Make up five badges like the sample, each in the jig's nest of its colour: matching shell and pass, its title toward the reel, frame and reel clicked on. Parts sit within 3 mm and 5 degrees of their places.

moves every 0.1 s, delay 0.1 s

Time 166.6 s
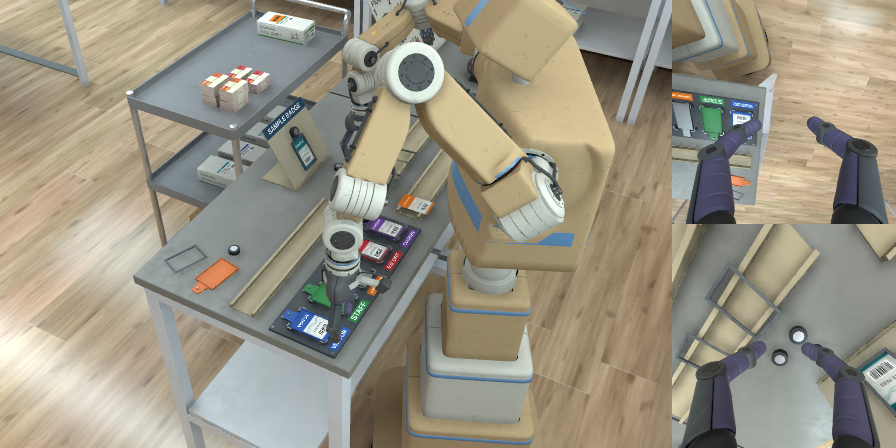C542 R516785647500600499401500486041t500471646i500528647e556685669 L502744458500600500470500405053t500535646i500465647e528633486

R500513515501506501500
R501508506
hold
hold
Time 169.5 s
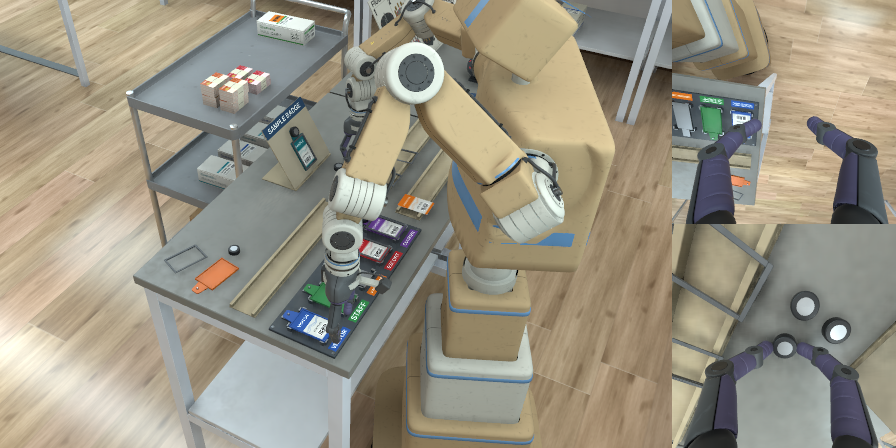C542 R515797656499600500400499498026t500480646i500522647e556691668 L502744458500600500470500405053t500535646i500465647e528633486

Rt500508496i500485494
hold
Ri500486496
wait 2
R502496499
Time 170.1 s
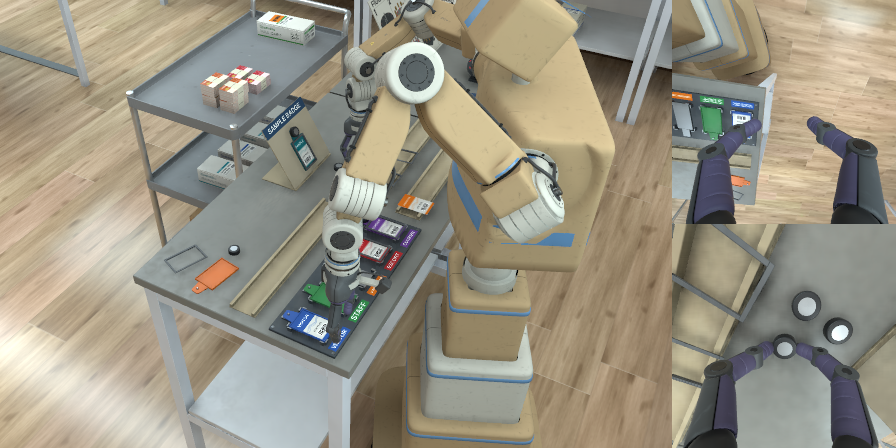C542 R516797656500600500400500498024t500480645i500521646e556691668 L502744458500600500470500405053t500535646i500465647e529633486

R502492499
R501485498e498492501
R501480498e500489502
R501480499
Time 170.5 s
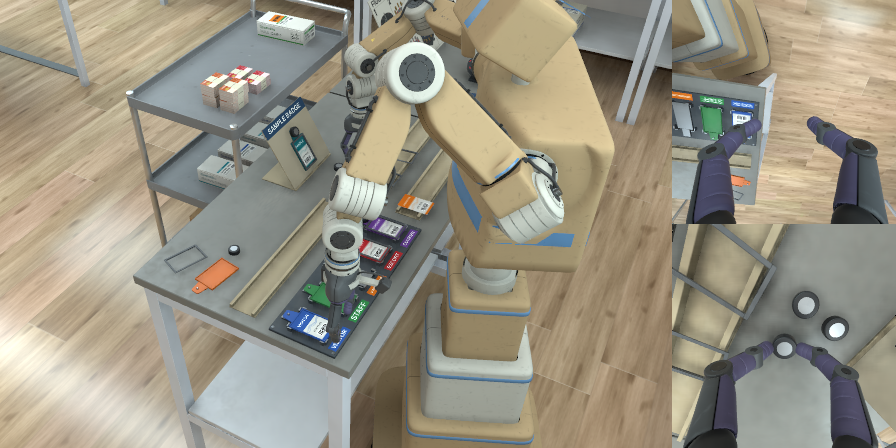C542 R516793656500600500400500498024t500480645i500521646e556690669 L502744458500600500470500405053t500535646i500465647e529633486

R501484499
R501491499
hold
hold
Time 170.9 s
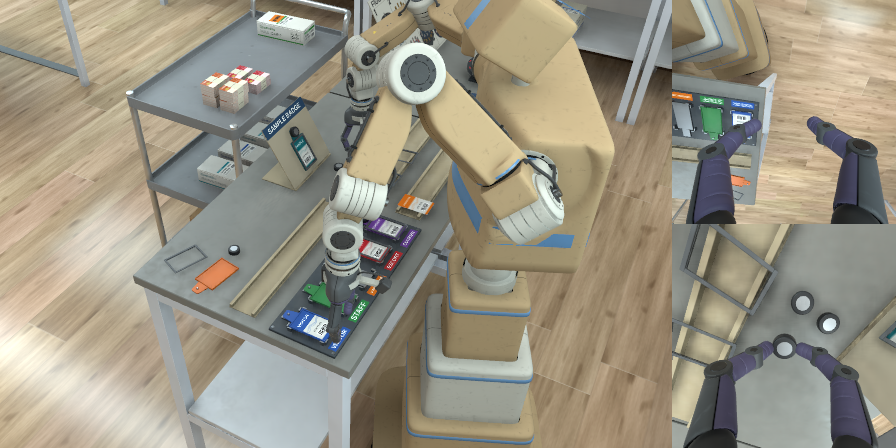C542 R516788656500600500400500498024t500480645i500521646e558687670 L502744458500600500470500405053t500535646i500465647e529633486

R500495491500497500500
R499491480500493500500
R496488467501489500500
R495488456500485500500
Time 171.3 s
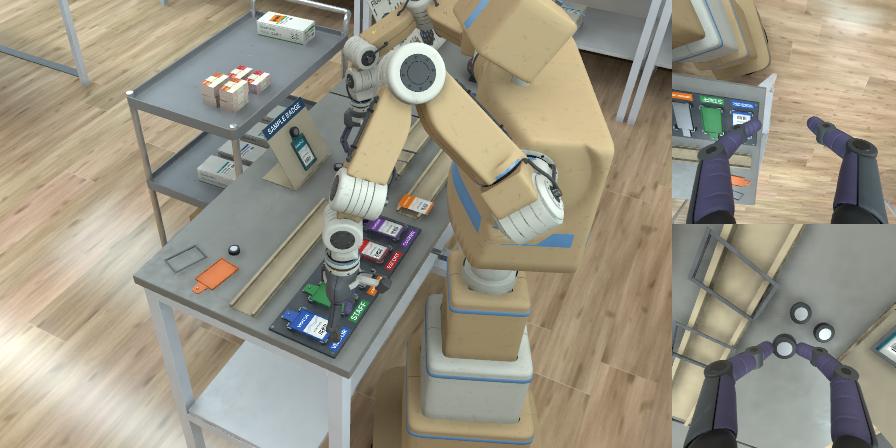C542 R515787651500600500400500492024t500480645i500521646e557686669 L502744458500600500470500405053t500535646i500465647e529633486

R494489447500482500500
R493492442500481499500e464497476
R493496440500480499500e460498470
R493497439500479500500e461500466
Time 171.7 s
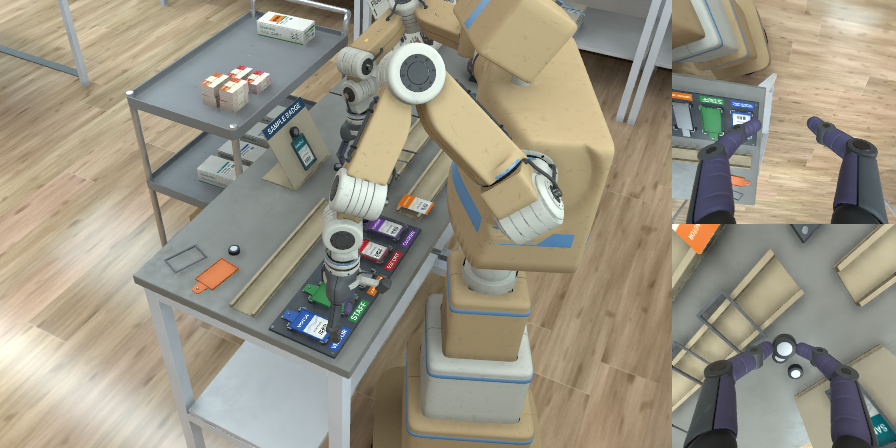C542 R512783630500600501406500467024t500480645i500521646e547685663 L502744458500600500470500405053t500535646i500465647e529633486

R494498438499479500500e463504462
R493498438499479500500e464503457
R493499439499480500500
R493499439500480500500
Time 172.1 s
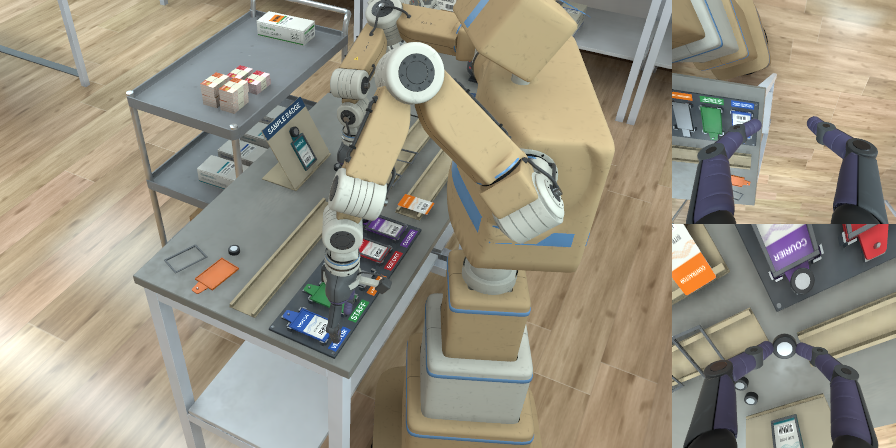C542 R510783604500600500420501440024t500480645i500521646e531686647 L502744458500600500470500405053t500535646i500465647e529633486

R494500439500480500500
R494502440499480500500
R494506447499482501500e485505452
R495510455499484501500e489506455
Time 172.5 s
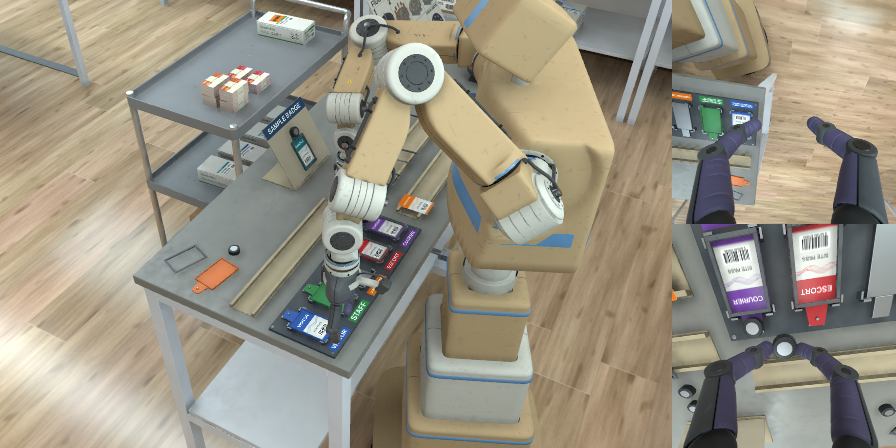C542 R507784579501600500440501420024t500480645i500521646e521688626 L502744458500600500470500405053t500535646i500465647e529633486

R498513472500489501500
R499512486500494501500
R501508496
R501502500
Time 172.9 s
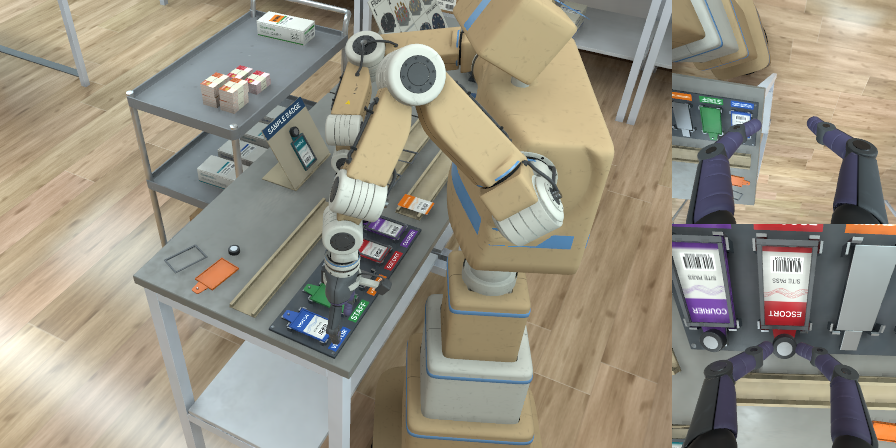C542 R505790569500600501452501412024t500480645i500521646e518692612 L502744458500600500470500405053t500535646i500465647e529633487

hold
hold
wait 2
R501499501
R501499502
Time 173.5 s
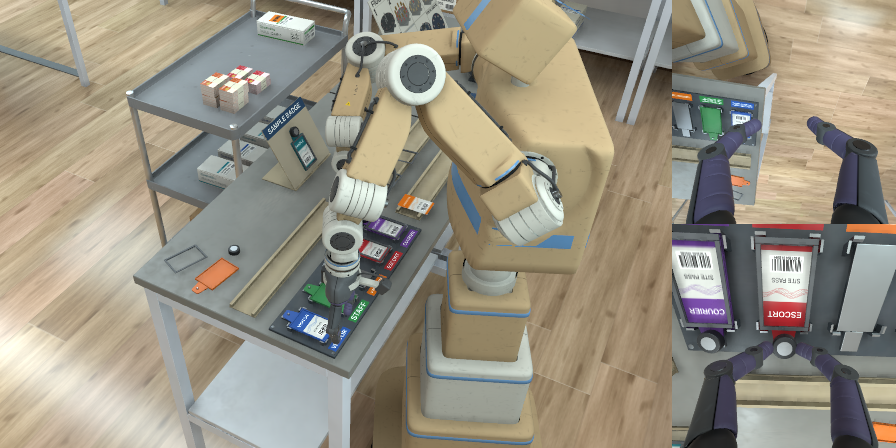C542 R506790569500600500452500412024t500480645i500521646e518692612 L502744458500600500470500405053t500535646i500465647e529633486

hold
hold
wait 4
R501501501499499500500
R501504501
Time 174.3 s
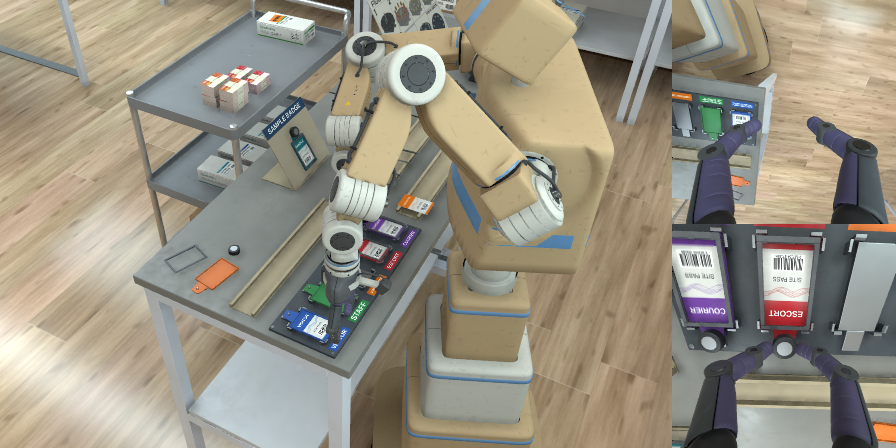C542 R505790569500600500452500412024t500480645i500521646e518692612 L502744458500600500470500405053t500535646i500465647e529633486

R501505501500499500500
R501504500
R501502500
hold
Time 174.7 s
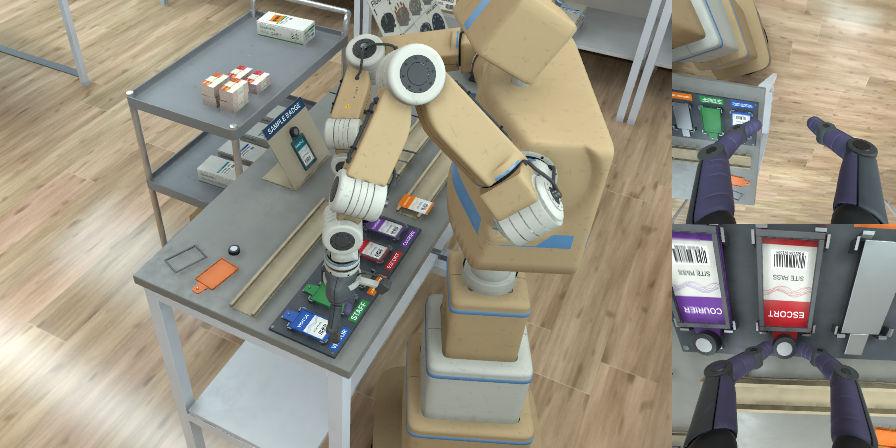C542 R505792569500600500453500412024t500480645i500521646e518693612 L502744458500600500470500405053t500535646i500465647e529633486

hold
R501502501t500516494i500476490
R501505501t500527487i500462479
R501507501t500530485i500458475
R502507501t500530484
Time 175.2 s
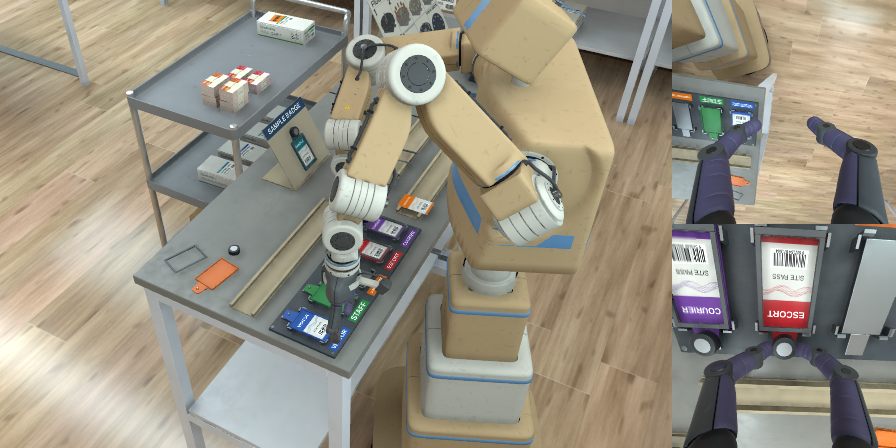C542 R505793569500600500453500412022t500480645i500520645e518694612 L502744458500600500470500405053t500535646i500465647e529633486

R502503501
R502497500t500529485
R502495500i500458475
R502494500
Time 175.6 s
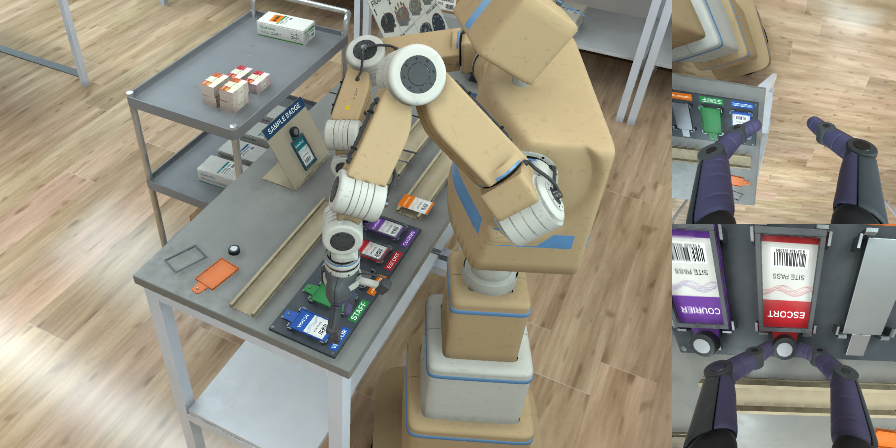C542 R505793569500600500453500412022t500481644i500520645e518694612 L502744458500600500470500405053t500535646i500465647e529633486

R502494500
hold
R501498500
hold
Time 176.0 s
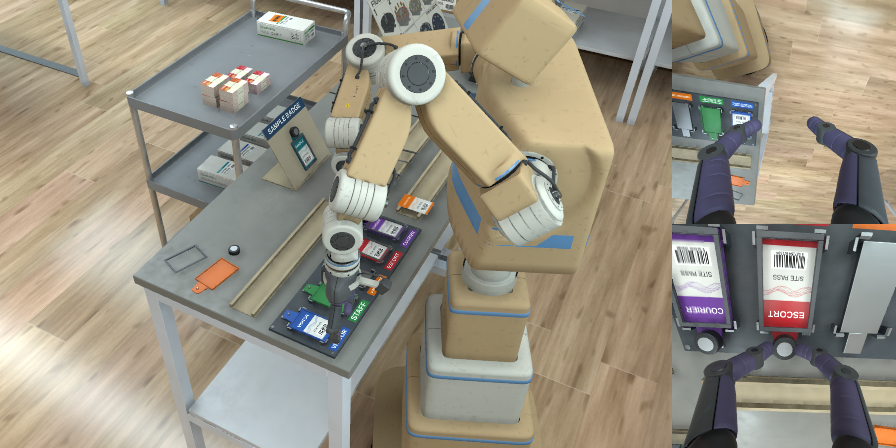C542 R505792569500600500453500412022t500481644i500520645e518693613 L502744458500600500470500405053t500535646i500465647e529633486

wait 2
R501500501t500516494i500476490
R501502501t500501500i500499500
Rt500498500i500502500
Rt500496500i500503500
Rt500494500i500505500
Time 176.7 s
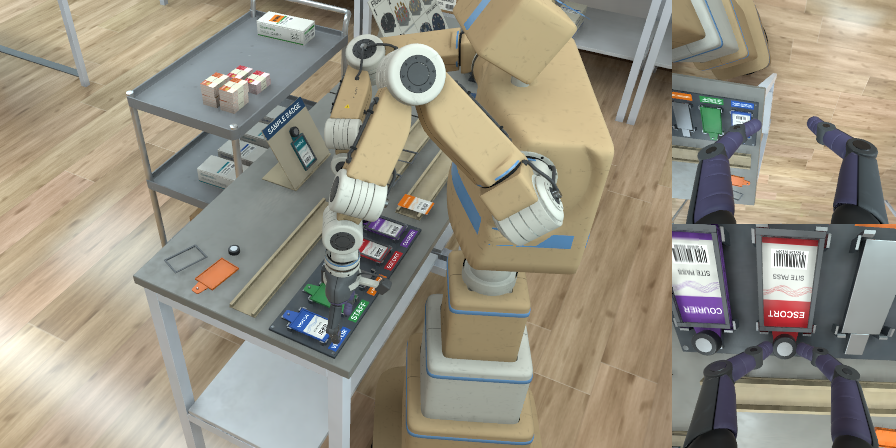C542 R505793569500600500453500412026t500479645i500522646e518693613 L502744458500600500470500405053t500535646i500465647e529633486

R501498500t500493501i500506501
R501496500t500495501
R501494500
R501489500
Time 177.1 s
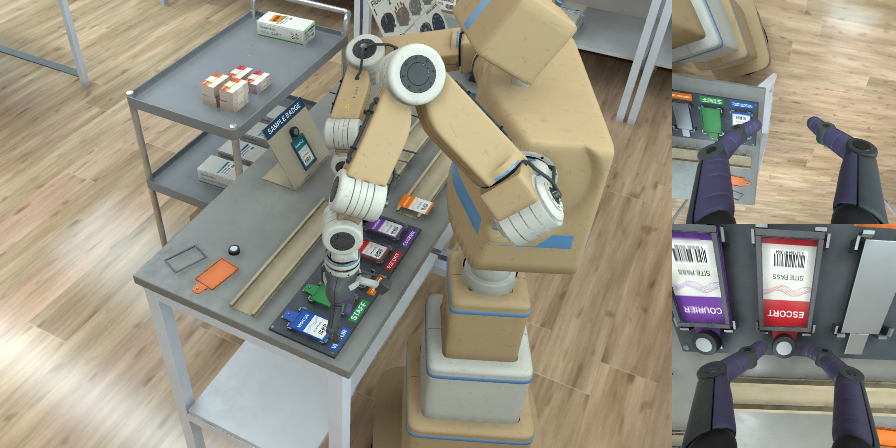C542 R505792569500600500453500412039t500472646i500528646e518693613 L502744458500600500470500405053t500535646i500465647e529633486

R502485500
R502484500
R502486501
R501491501
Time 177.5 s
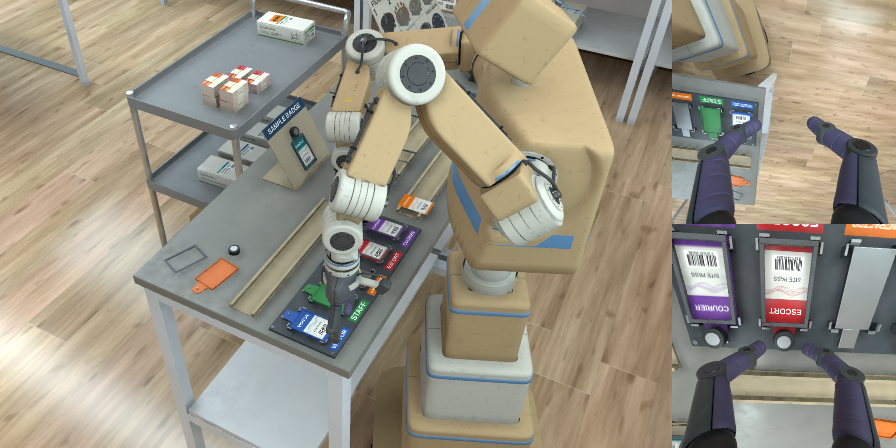C542 R505787569500600500453500412041t500471646i500528647e518690614 L502744458500600500470500405053t500535646i500465647e529633486

R501496500
hold
hold
R506497509500500499500t500497500i500503500
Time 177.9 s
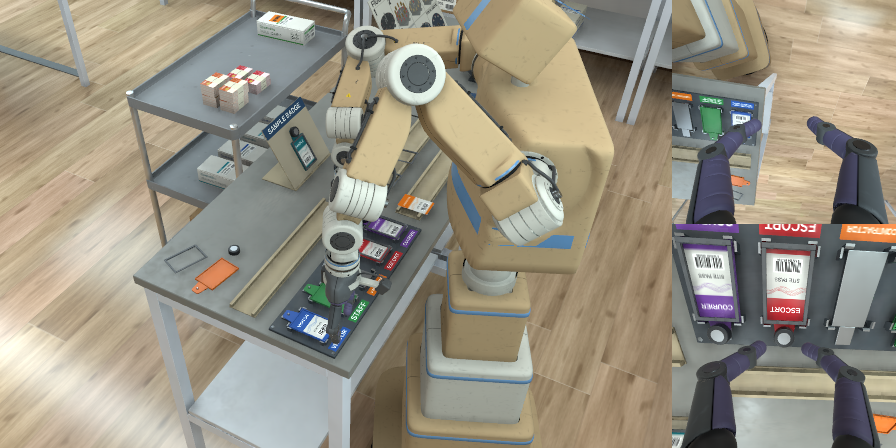C542 R505785569500600500453500412041t500471646i500528647e518689614 L502744458500600500470500405053t500535646i500465647e529633486

R513496519
R521495532499501499500e507495533
R528495541499501498500e512492544
R533495550
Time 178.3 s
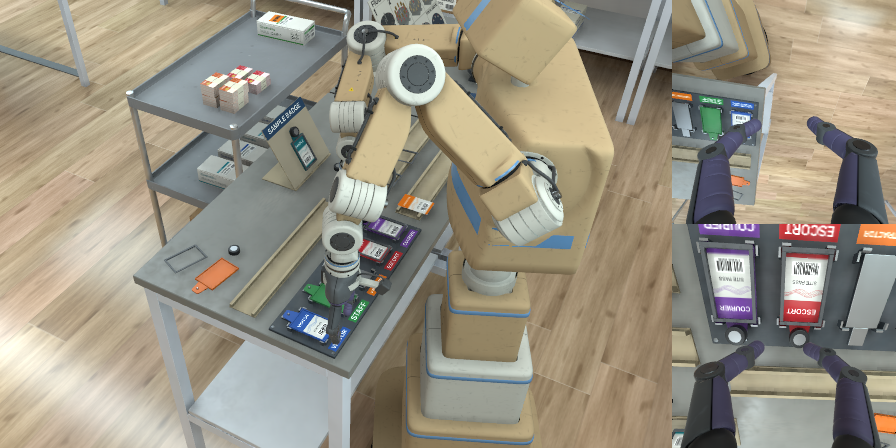C542 R510784576501600500453500412046t500468646i500531647e519688622 L502744458500600500470500405053t500535646i500465647e529633486

R536497553499500497500
R536498555499501497500
R536499554499501497500
R536499554499501497500
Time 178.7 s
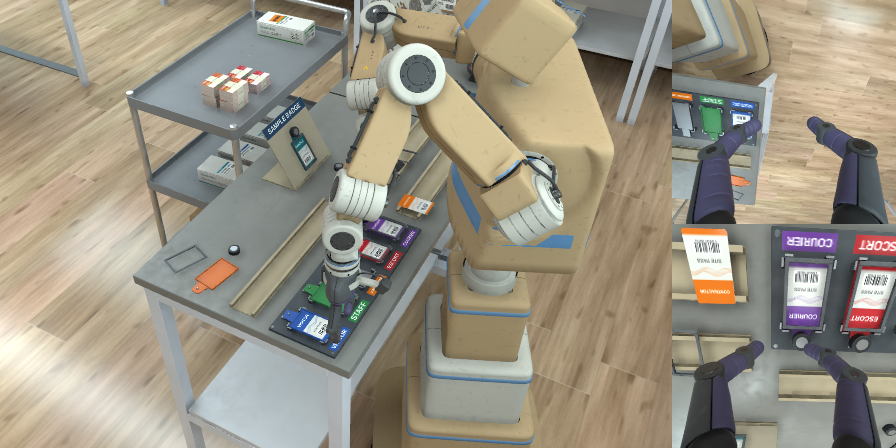C542 R523783598504600498452500412046t500468646i500531647e529686644 L502744458500600500470500405053t500535646i500465647e529633486

R537499553499500497500e548495546
R538499552499500497500
R538499550500501497500
R541499550500501497500
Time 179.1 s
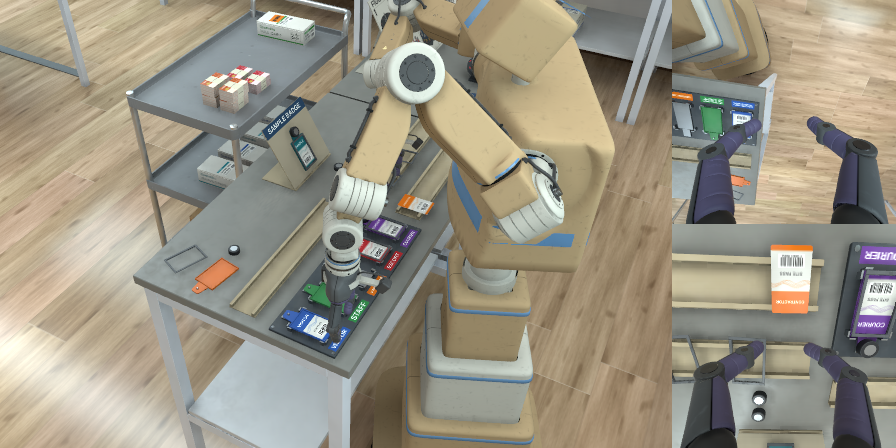C542 R538783620507600496452499412046t500468646i500531647e549685665 L502744458500600500470500405053t500535646i500465647e529633486

R542499550499501497500
R543499547
R545499546500501498500
R547498545500501497500
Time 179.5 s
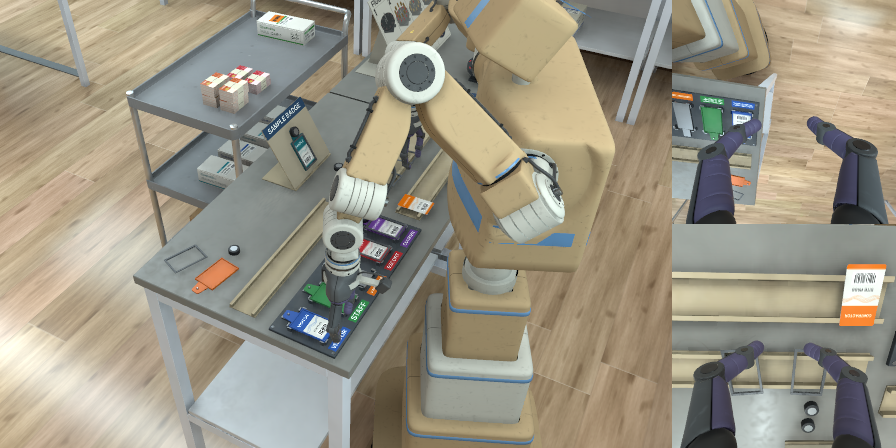C542 R554783641510599494450500413046t500468646i500531647e579685676 L502744458500600500470500405053t500535646i500465647e529633486

R547498543500500497500
R546499543500500497500e554497492
R547499543500501497500e542490491
R548499545500501497500e534487490
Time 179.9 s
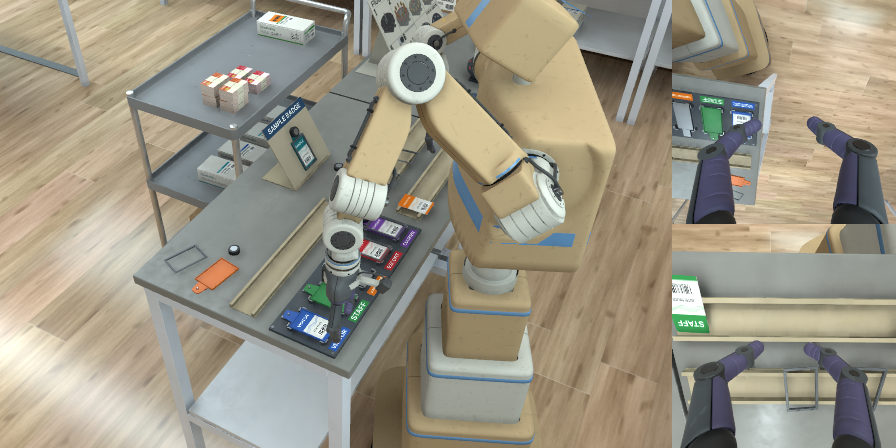C542 R573783660514599492450500414046t500468646i500531647e607685675 L502744458500600500470500405053t500535646i500465647e529633486

R545499543500500498500
R542501539500500498500
R537503534
R526508523501500498500
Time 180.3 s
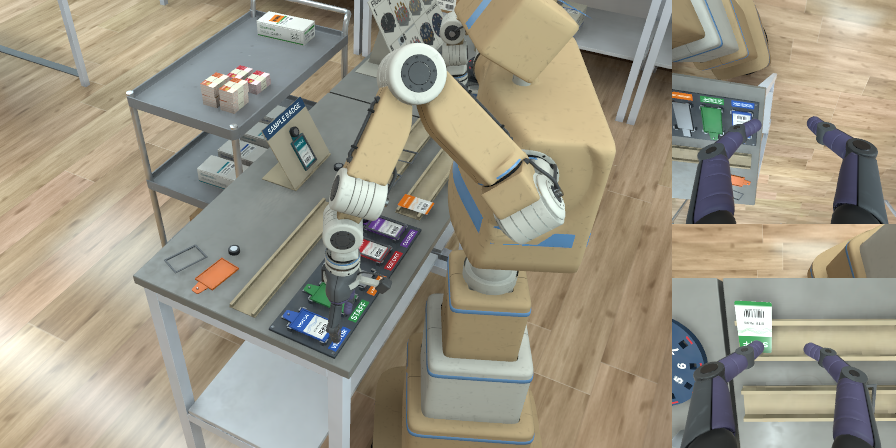C542 R594784680517598490449500414046t500468646i500531647e620680671 L502744458500600500470500405053t500535646i500465647e529633486

R514511511
R505507504
hold
R501499499
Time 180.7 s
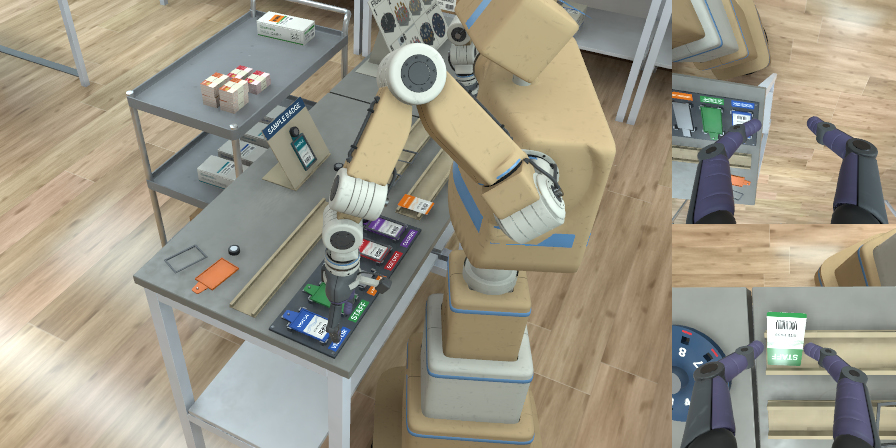C542 R599788685518598491449501414046t500468646i500531647e619681672 L502744458500600500470500405053t500535646i500465647e529633486

hold
hold
hold
hold
R500498498
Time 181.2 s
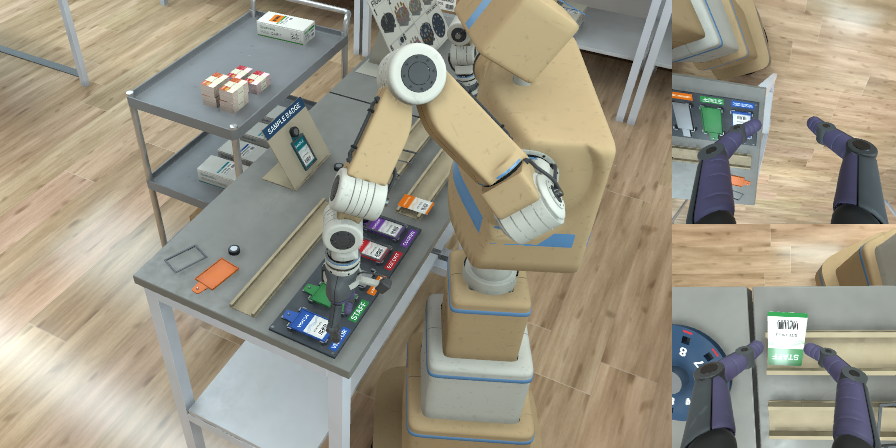C542 R599788685519598491449502414046t500468646i500531647e619681672 L502744458500600500470500405053t500535646i500465647e529633486

R500498497
hold
hold
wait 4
R502505498499500500500
